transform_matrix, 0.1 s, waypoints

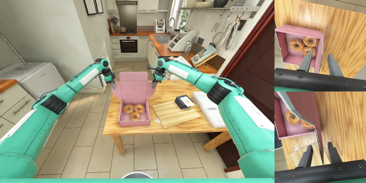R 752 -136 262, -1 25 -97, 100 3 0, 39. L 742 191 262, 0 -25 -97, 100 3 -1, 40. Base. Head 0 42. Camera 141 0 747, 74 0 -67, 0 -100 0
right matrix: -0.032 0.999 -0.006 0.752 0.967 0.032 0.251 -0.136 0.251 0.002 -0.968 0.262; gripper: 0.039
left matrix: -0.033 0.999 0.003 0.742 0.967 0.033 -0.254 0.191 -0.254 -0.005 -0.967 0.262; gripper: 0.040
base: 0.000 0.000 0.000
head: -0.001 0.733

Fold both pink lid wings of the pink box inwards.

right matrix: -0.035 0.999 -0.006 0.752 0.968 0.035 0.249 -0.136 0.249 0.003 -0.968 0.262; gripper: 0.000
left matrix: -0.034 0.999 0.011 0.742 0.968 0.035 -0.250 0.191 -0.250 0.002 -0.968 0.262; gripper: 0.000
head: -0.012 0.740
